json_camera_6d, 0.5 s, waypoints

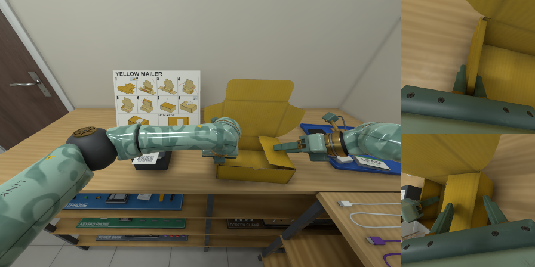R 290 54 471, -55 19 81, 83 18 53, 60. L 66 90 522, 4 40 91, 100 6 -7, 9. Base. Head 0 37. Camera 411, 0 -80 -60
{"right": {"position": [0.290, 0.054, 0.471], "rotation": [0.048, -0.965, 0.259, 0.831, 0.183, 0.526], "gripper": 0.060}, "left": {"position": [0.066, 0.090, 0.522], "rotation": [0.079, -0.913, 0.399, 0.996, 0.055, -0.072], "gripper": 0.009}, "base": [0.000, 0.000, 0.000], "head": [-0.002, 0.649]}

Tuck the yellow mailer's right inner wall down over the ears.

{"right": {"position": [0.277, 0.068, 0.486], "rotation": [0.049, -0.964, 0.261, 0.974, 0.103, 0.199], "gripper": 0.060}, "left": {"position": [0.066, 0.092, 0.524], "rotation": [0.070, -0.920, 0.386, 0.996, 0.046, -0.072], "gripper": 0.000}, "base": [0.000, 0.000, 0.000], "head": [-0.002, 0.649]}
